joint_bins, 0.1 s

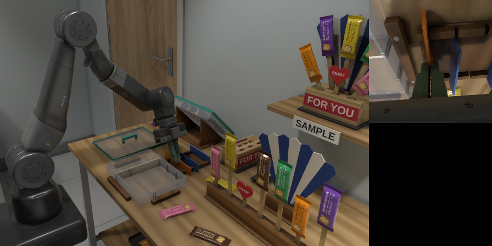R joints -1 33 100 -32 52 111, 510 -144 33, 1 -42 -91, 100 2 0, 2. Torso joints 300. Base. Camera -69 -975 628, 54 74 -41, 81 -59 1

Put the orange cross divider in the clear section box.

128 124 126 130 134 124 0 128 128 128 128
